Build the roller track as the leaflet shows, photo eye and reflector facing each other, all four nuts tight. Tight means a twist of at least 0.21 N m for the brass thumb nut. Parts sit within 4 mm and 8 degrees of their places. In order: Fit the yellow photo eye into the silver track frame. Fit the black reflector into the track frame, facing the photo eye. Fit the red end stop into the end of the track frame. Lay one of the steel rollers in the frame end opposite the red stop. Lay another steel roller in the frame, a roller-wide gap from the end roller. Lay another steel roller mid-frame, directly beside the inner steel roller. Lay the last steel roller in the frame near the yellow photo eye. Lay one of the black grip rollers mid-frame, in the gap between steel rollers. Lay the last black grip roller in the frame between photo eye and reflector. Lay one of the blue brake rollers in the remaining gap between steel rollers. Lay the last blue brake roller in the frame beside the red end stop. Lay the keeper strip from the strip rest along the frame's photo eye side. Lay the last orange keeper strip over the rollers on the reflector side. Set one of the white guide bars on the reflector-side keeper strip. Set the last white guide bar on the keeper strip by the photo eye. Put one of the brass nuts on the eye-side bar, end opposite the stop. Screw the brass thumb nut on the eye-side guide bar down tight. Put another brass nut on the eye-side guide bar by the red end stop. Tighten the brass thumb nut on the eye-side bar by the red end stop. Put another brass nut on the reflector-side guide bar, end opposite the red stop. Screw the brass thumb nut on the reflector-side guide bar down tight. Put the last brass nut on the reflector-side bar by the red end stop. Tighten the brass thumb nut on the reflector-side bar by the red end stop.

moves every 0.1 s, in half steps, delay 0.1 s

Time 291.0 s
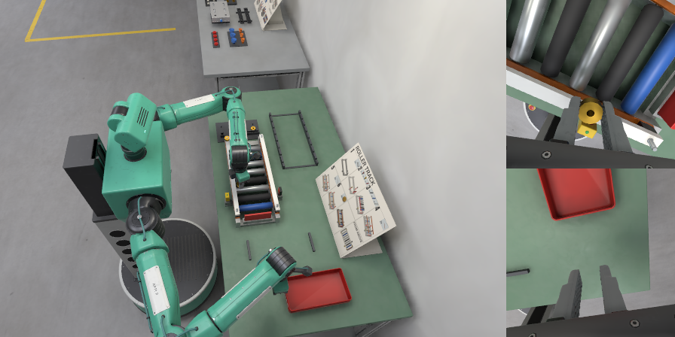C551 R530786349500600500514500401022e455747297 L497801465500600500547500412025e484754559

L493488389499442498500e540490395
L495488408499452498500
L493490433499464498500
L495494466499478498500
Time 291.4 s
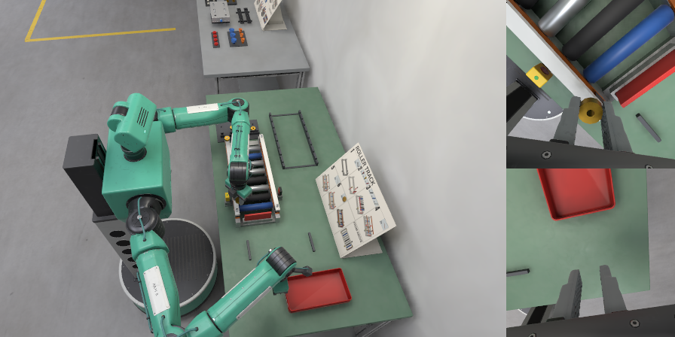C551 R530786349500600500514500401022e455747297 L496799442500600500578500438025e493752535

L497496490
L498498501
hold
hold
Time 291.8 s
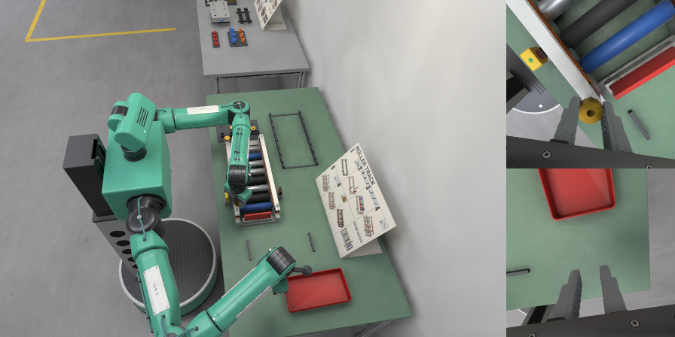C551 R530786349500600500514500401022e455747297 L496799441500600500581500441025e494752533

hold
L498498504
hold
hold
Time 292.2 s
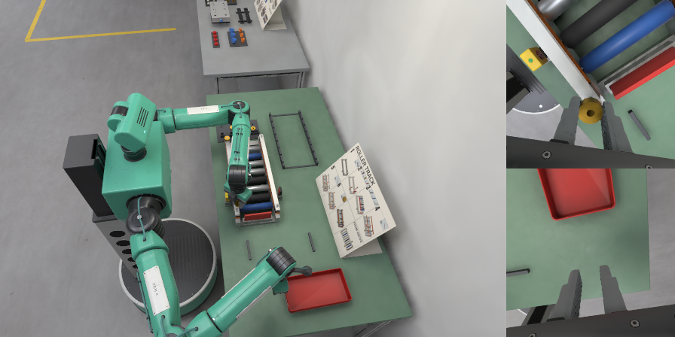C551 R530786349500600500514500401022e455747297 L496799441500600500580500441025e494752533

hold
L493508493498500501500
L489518488
L490520490
L495516496
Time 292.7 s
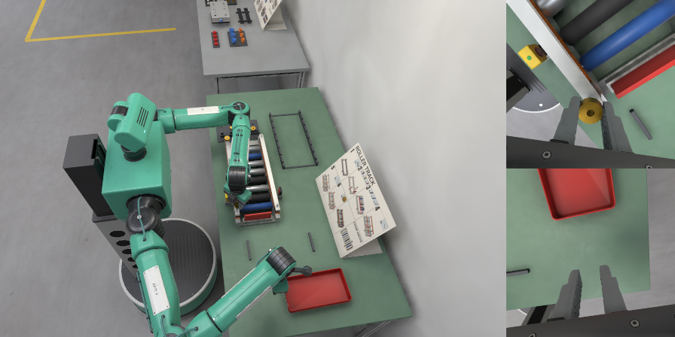C551 R530786349500600500514500401022e455747297 L495801439500600499580500441025e494754532

L497514500
L497514500
L498508501
hold
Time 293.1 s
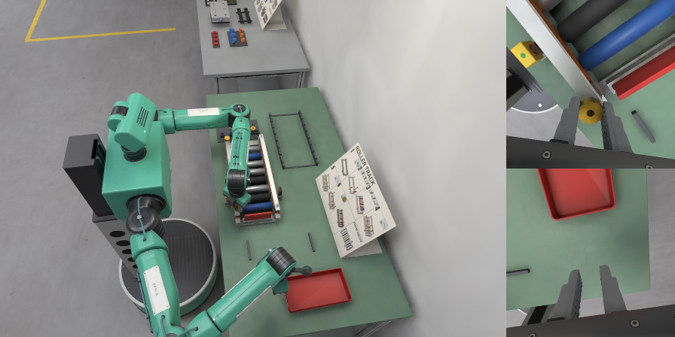C551 R530786349500600500514500401022e455747297 L495805439500600499580500441025e494756531

L497498502
hold
hold
hold
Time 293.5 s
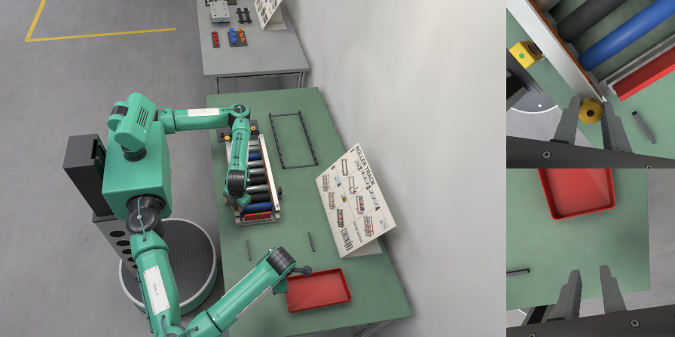C551 R530786349500600500514500401022e455747297 L495805439500600499580500441025e494756532

L498506501
L498514501500508500500
L498512501500546500500
L498504501500588500500
L498500501500612500500e501490494
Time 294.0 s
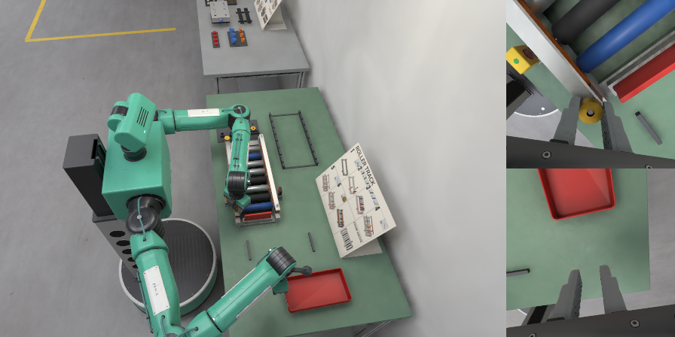C551 R530786349500600500514500401022e455747297 L495807439500600499572500431025e494757532

L497500502500616500500
L497500502500616500500
L497500502500616500500
L497500502500616500500
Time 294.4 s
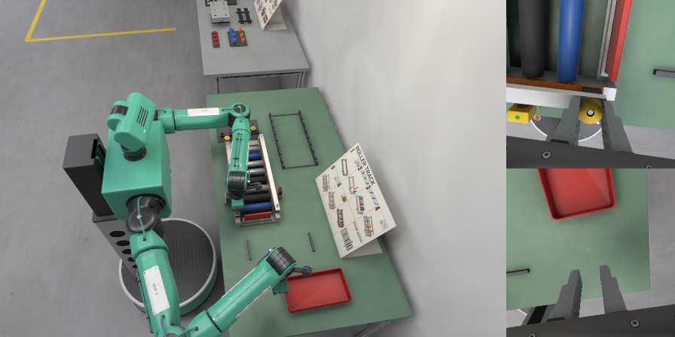C551 R530786349500600500514500401022e455746297 L495807439500600500499500400025e494755532

L497500502500616500500e501492494
L497500502500616500500
L497500502500616500500
L497502502500616500500
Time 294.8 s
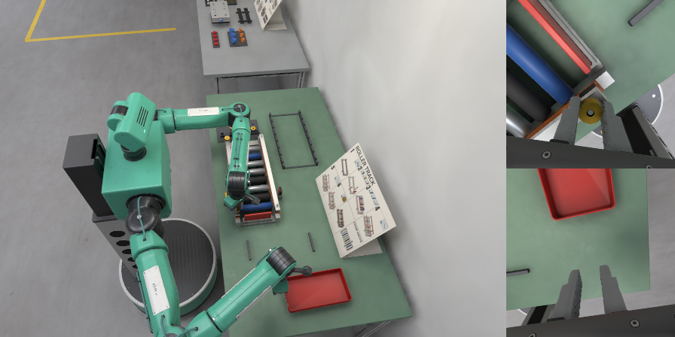C551 R529786349500600500514500401022e455746297 L495807438500600500419499441025e494754531

L497502502500616500500e501494494
L498502501500616500500
L498502501500616500500
L498502501500616500500
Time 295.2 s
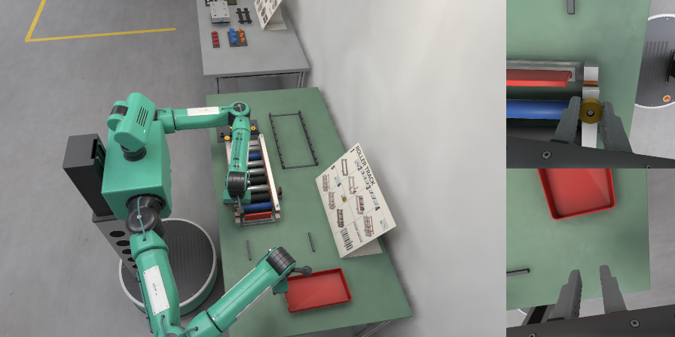C551 R529786349500600500514500401022e455746297 L495807438500600500401500510025e494753531

L498502501500616500500
L498502501500616500500e500494497
L498502501500616500500
L498502501500616500500
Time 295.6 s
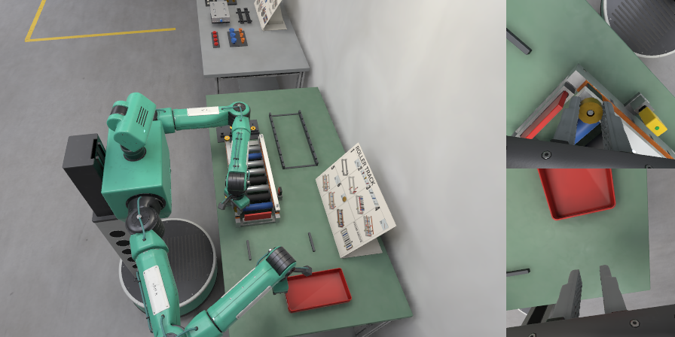C551 R529786349500600500514500401022e455746297 L495807439500600500450500586025e494752531

L498502501500616500500
L498502501500616500500
L498502501500616500500
L498502501500616500500e500496497
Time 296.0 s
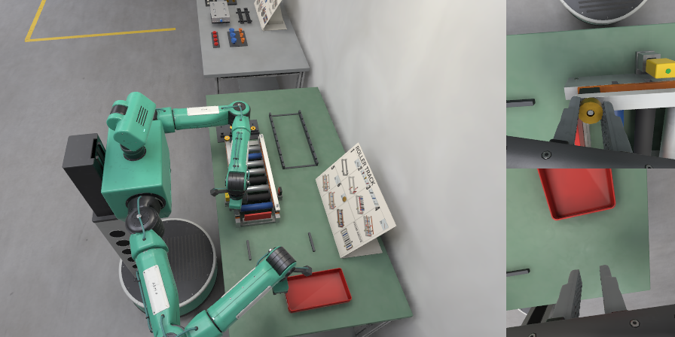C551 R529786349500600500514500401022e455746297 L495807439500600500520500598025e494752531

L498502501500616500500
L498502501500616500500
L498502501500608500500
L498502501500570500500
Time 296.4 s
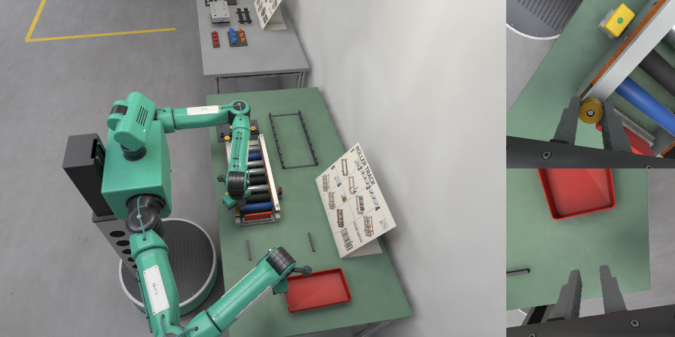C551 R529786349500600500514500401022e455746297 L495807439500600500586500551025e494751531

hold
L497502500500504500500
hold
L498498501
hold
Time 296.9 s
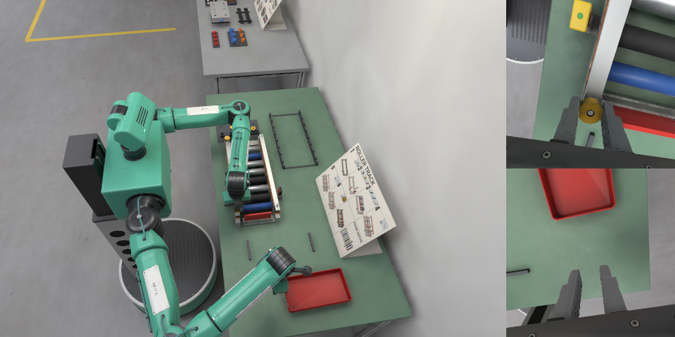C551 R530786349500600500514500401022e455746297 L495807439500600500598500522025e494751531

hold
hold
L498498501500500500515
L498498501500500500511
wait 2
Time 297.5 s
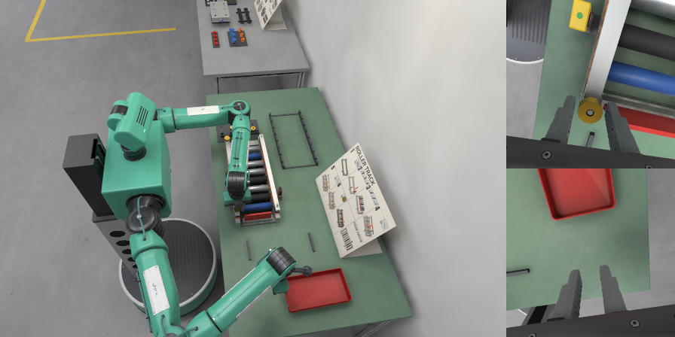C551 R530786349500600500514500401022e455746297 L495807439500600500598500522036e494751532

L497498502500496500500
L497500502500462500500
L497500500500420500500
L497498500500394500500
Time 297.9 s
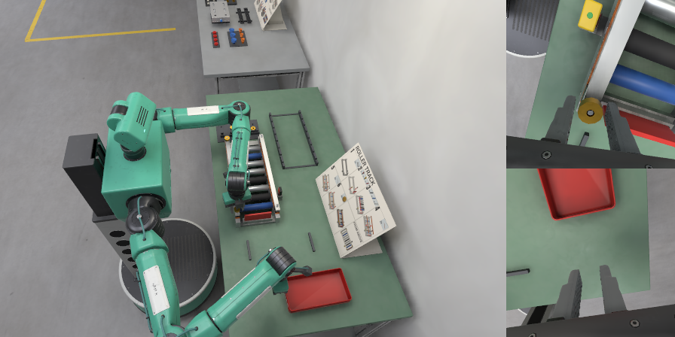C551 R529786349500600500514500401022e455746297 L495807439500600500592500539036e494751532

L498496501500388500500
L497496502499386498500e500498500
L497498502499386498500
L498498501500388500500
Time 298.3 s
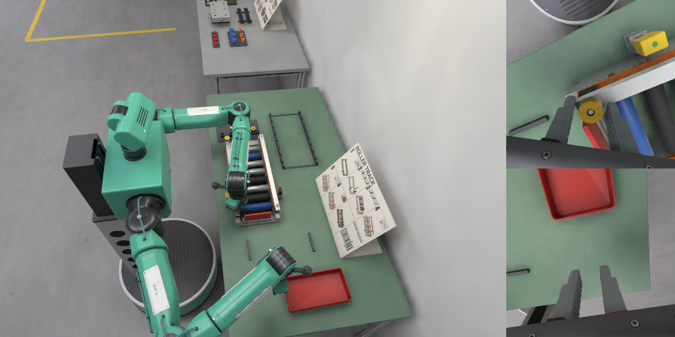C551 R530786349500600500514500401022e455746297 L495807439500600500535500594036e494752532

L498498501500388500500
L498498501500386500500
L497498502500386500500e500502500
L500498503500386500500
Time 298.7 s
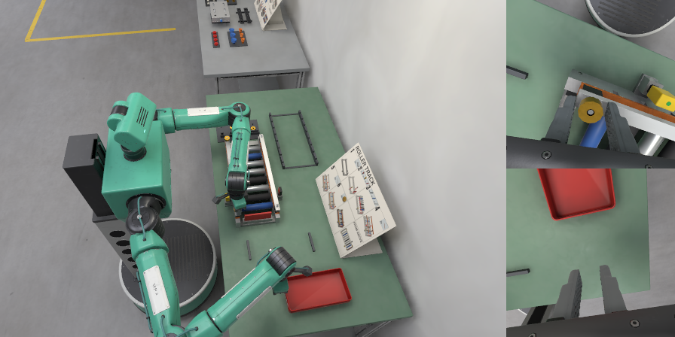C551 R530786349500600500514500401022e455746297 L495807439500600499456500590036e494753532

L498498501500386500500
L498500501500386500500
L497498502500386500500
L497498502500388500500e500504500
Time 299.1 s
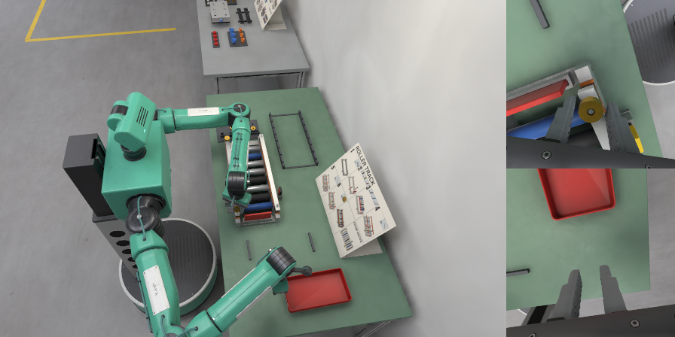C551 R530786349500600500514500401022e455746297 L495807439500600500404500529036e494754532

L497498502500388500500
L498498501500386500500
L498500501500386500500
L498498501500386500500e500504500
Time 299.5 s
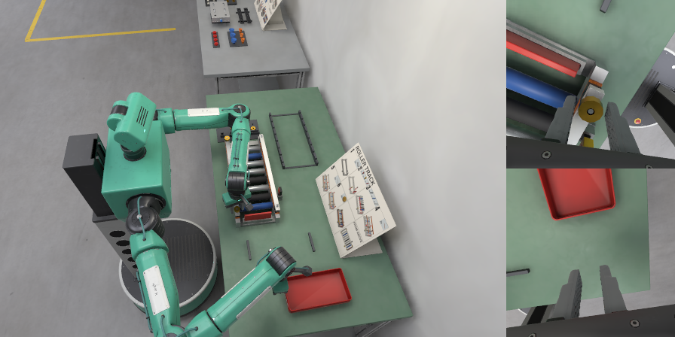C551 R529786349500600500514500401022e455746297 L495807439500600500419500442036e494756531

L498498501500386500500
L498498501500386500500
L496500501499386498500
L496498501499388498500
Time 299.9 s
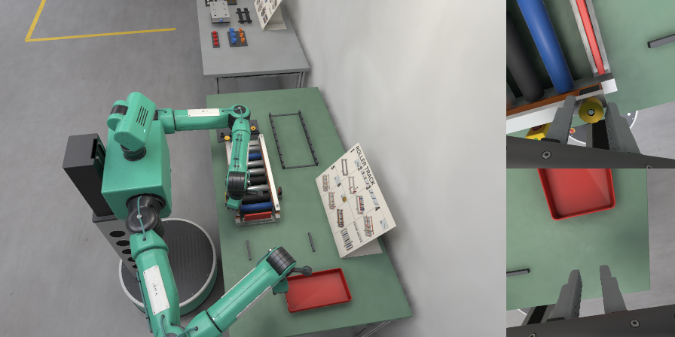C551 R529786349500600500514500401022e455746297 L495807439500600500477500403036e494757531

L497498502500388500500e500508503
L498498501498386501500
L498498501500386500500
L498498501500386500500
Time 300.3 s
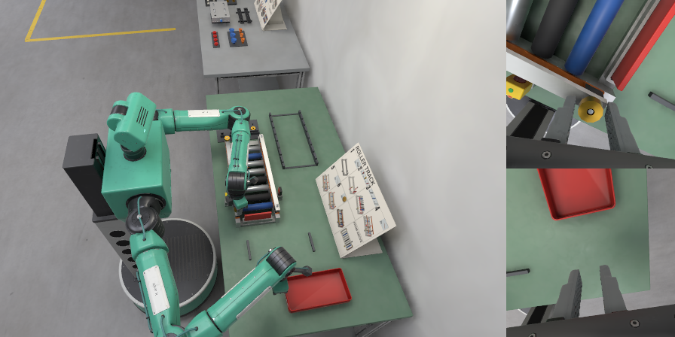C551 R529786349500600500514500401022e455746297 L495807439500600500555500417036e493759531

L498498501500390500500
L497498502499424498500e499506498
L497498502499466498500
hold
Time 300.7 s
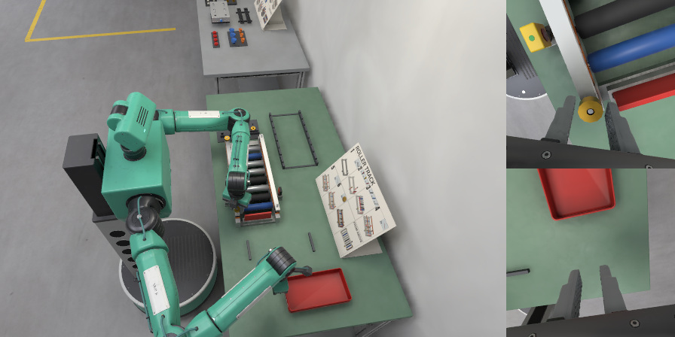C551 R530786349500600500514500401022e455746297 L495807439500600500594500467036e493761531

L498500501500500500464
hold
hold
hold
L498498501500504500500
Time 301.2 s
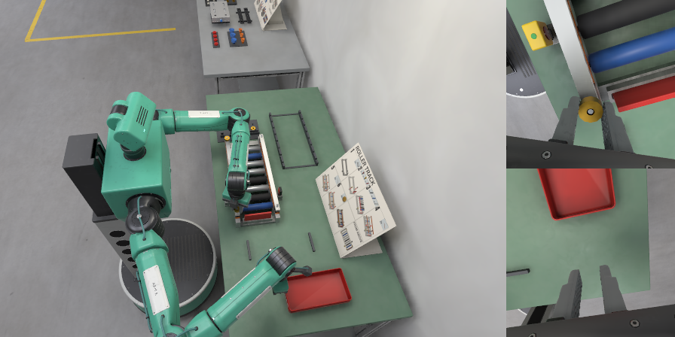C551 R529786349500600500514500401022e455746297 L495807439500600500595500467027e493761531

L498500501500536500500
L498500501500580500500
L498500501500606500500
L498500501500614500500e502488499
